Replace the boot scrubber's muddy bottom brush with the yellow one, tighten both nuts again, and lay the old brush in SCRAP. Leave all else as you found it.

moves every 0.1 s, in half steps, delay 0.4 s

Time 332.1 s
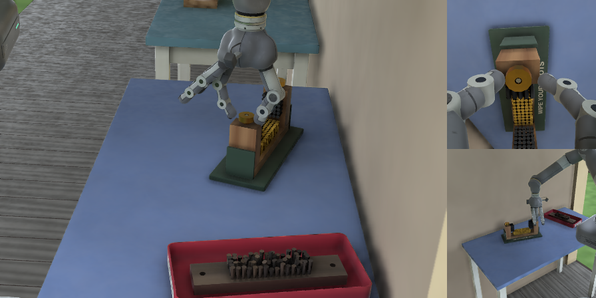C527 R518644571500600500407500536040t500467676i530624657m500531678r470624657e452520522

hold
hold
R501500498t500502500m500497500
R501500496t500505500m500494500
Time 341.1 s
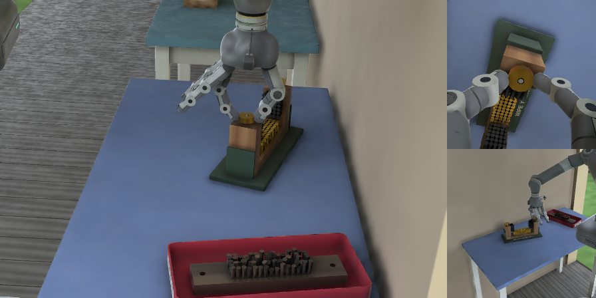C527 R519644570500600500401500511027t500472676i530625657m500523678r470625657e453527514

R501498502500602500500i500492505m500481493r500492506
R500498500500600500500i500492505r500492505
R500498500500600500500i500492505r500493505
R501498502500600500500i500492505
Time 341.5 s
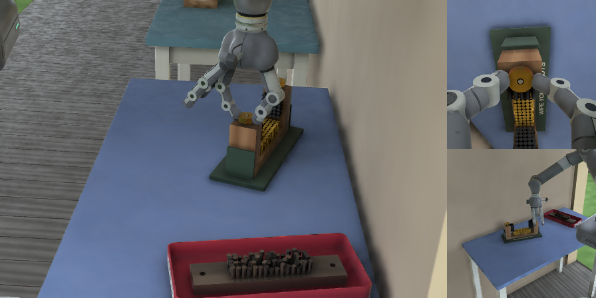C527 R519644571500600500415500553024t500474675i530616664m500522677r470616664e453521521

R501498502502598499500i500492505r500497502
R501498502502600499500i500494503r500502499
R501498502500604500500
R501498502500604500500r500502499
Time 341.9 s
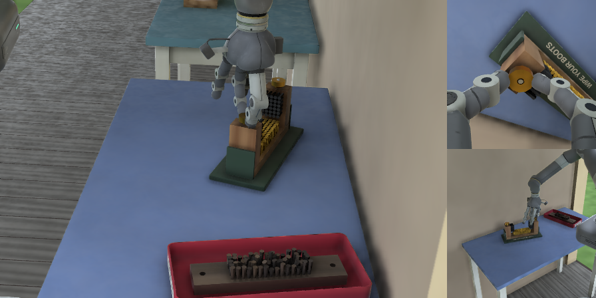C527 R519644571500600500477500597024t500474675i530606671m500522677r470607671e452516528

R501498502500604500500i500498501e498486525
R501498502500604500500i500497501r500500499
R501498502500604500500
R501498502500604500500
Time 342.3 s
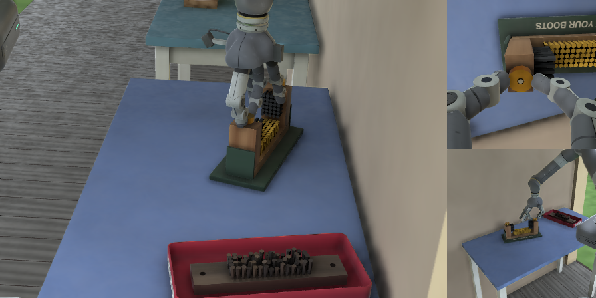C527 R520644570500600500552500585024t500474675i530598675m500522677r470607671e452513534

R500498500500604500500e497490528
R500498500500604500500
R500500500499604498500
R500498500499604498500
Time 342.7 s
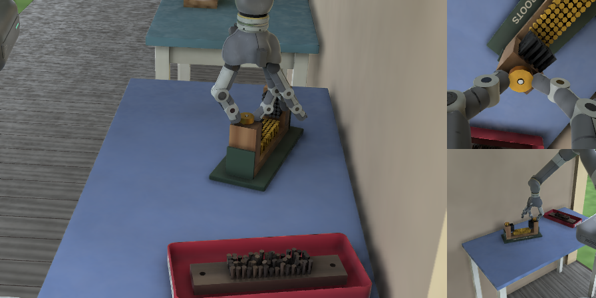C527 R520644570500600500598500521024t500474675i530595676m500522677r470604673e452510541

R500498500500604500500
R500500500500604500500e498494532
R500498500500604500500
R500498500500604500500
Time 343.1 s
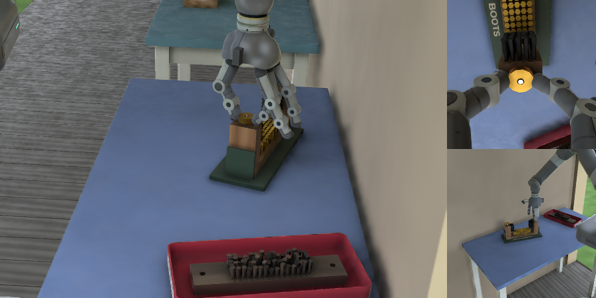C527 R519644570500600500583500444024t500474675i530594676m500522677r470602674e451507548

R500500500500604500500
R500498500500604500500
R500498500500604500500e495496535
R500500500499604498500
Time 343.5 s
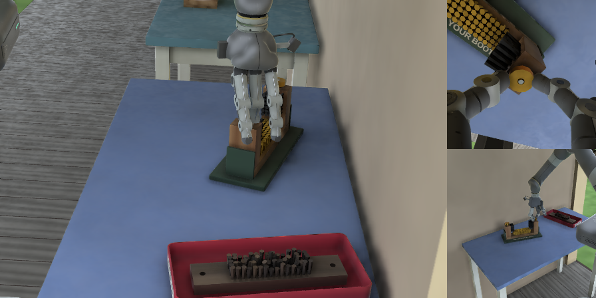C527 R519644570500600500518500402024t500474675i530594676m500522677r470602674e450506555

R498500501500602500500
R498498501500572500500
R500498500498530501500
hold
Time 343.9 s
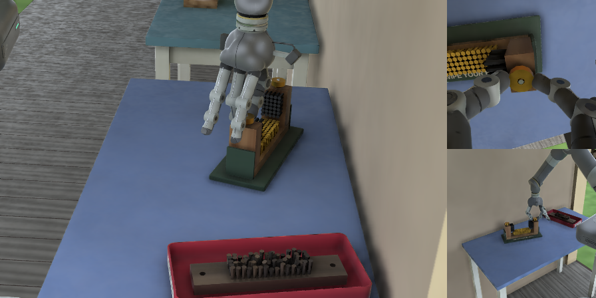C527 R519644570500600500441500419024t500475675i530594676m500522677r470602674e450505564

hold
Rt500509497m500487496r500504498
Rt500502499m500497499r500501499
Rt500499500m500501500r500499500
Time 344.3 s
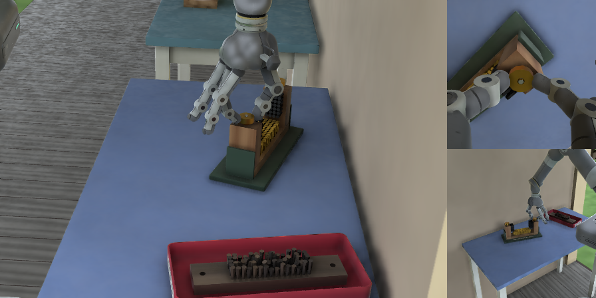C527 R519644570500600500408500460024t500474675i530594676m500522677r470602674e449505570

R499500498500492500500t500498500m500502500r500499501
R499500498500452500500t500497500m500503500e501498473
R499500498500408500500t500495500i500504498m500505500r500503498
R499500498502390499500t500495500i500516492m500505500r500512492
